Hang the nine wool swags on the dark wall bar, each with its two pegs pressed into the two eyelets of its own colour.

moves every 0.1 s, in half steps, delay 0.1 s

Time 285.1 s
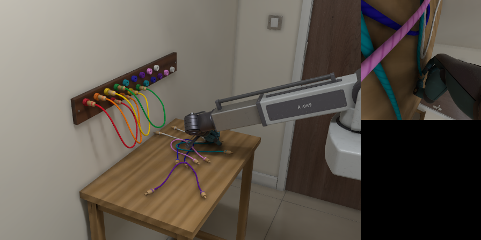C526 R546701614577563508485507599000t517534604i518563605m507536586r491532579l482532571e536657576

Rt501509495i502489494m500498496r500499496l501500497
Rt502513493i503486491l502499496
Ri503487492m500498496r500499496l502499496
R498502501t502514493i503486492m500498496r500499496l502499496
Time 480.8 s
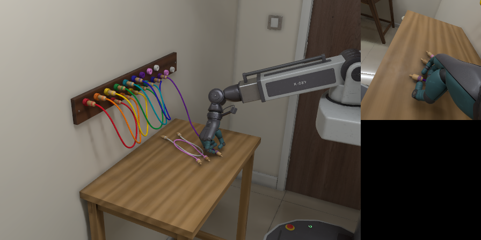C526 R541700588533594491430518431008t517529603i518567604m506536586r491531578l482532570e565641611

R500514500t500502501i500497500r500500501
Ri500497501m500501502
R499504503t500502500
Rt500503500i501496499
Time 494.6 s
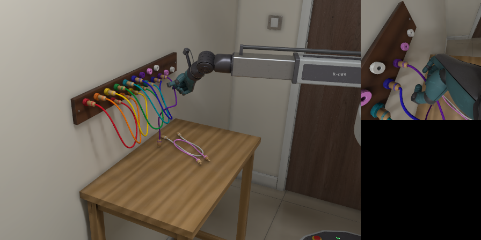C526 R490642624415552501529547583018t516522605i517574605m506536587r491532578l482532570e551606595

hold
Rt500504500i500495500
Ri500495500
Rt500502500i501495500
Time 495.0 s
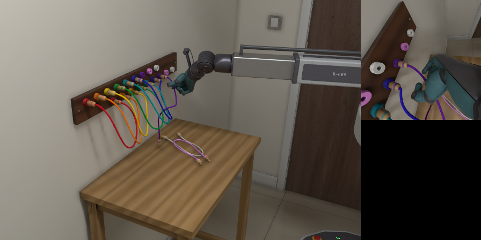C526 R490642624415552501529547583011t517527604i517569605m506536587r491532578l482532570e551606595

Rt500502500i500495500
Rt501503500i501495499
Rt500503500i501495499
Rt500503500i501495499
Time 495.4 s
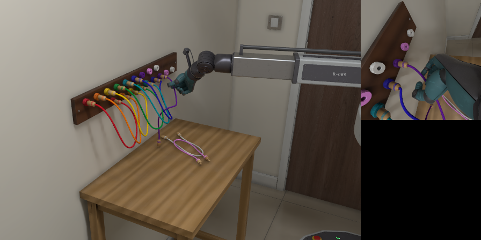C526 R490642624415552501529547583006t517529604i518564605m506536587r491532578l482532570e551606595

Rt500503500i501495499
Rt500503500i500495499
Rt500503500i500495499
Rt500504500i501496499
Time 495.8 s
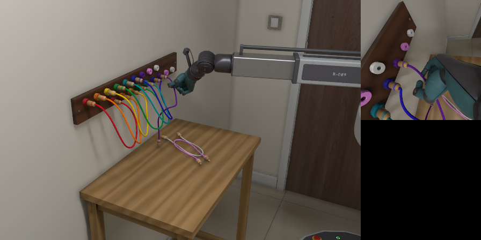C526 R490642624415552501529547583000t518533604i519557604m506536587r491532578l482532570e551606595

Rt500504500i501496499
Rt500504500i501496499
Rt500504500i500496499
Rt500504500i500497499
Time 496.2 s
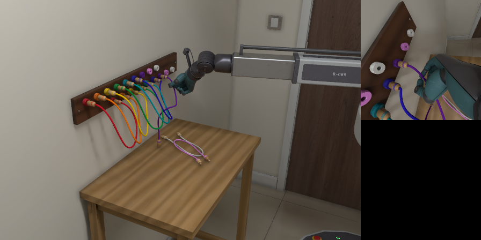C526 R490642624415552501529547583000t517538604i520552602m506536587r491532578l482532570e551606595

hold
Rt500504499
hold
R500498500t500504499
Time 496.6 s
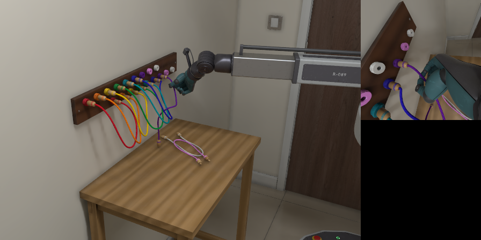C526 R490642624415552501529547583000t517540605i520551603m506536586r491532578l482532570e551606595

R504492485
R507482466500502500500
R508470450500504500500
R508462444500506500500
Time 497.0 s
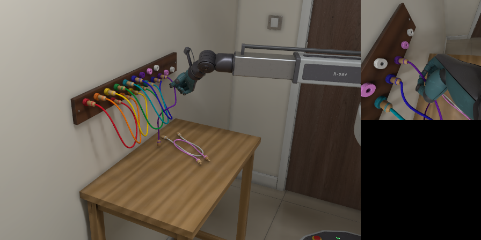C526 R491639619415552502530547583000t517541605i520552603m506536586r491532578l482532570e552605591

R510458443500508500500t501500498
R508454444500510500500t501503496i501495496m500499498r500499497l501500498
R507452447500512500500t502506495i502493495m500498496r500499496l502499496
R505452447500512500500m500498496r500499496
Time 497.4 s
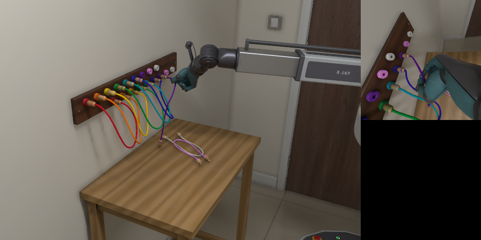C526 R493630607415552507535547581000t517540604i520551602m506536585r491531577l482532569e553597580

R505448452500512500500m500498496r500499496l502499496
R503446453500512500500m500498496r500499496l501499496
R504442455500512500500m500499496r500499496l501499496
R504442459500512500500m500499496r500499496l501499496
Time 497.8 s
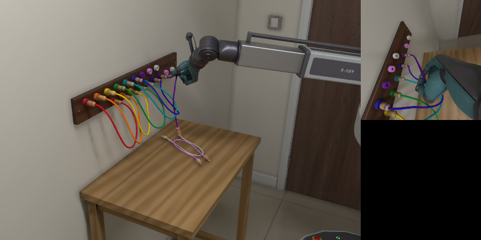C526 R494618595416552516543546577000t517540604i520550602m507533580r492530572l483530563e550586565

R503438462500510500500m500499496r500499496l501500497
R502438466500510500500m500499496r500499496l501500497
R501436473500510500500m500499496r500499496
R500438480500508500500m500499496r500500496l500501498
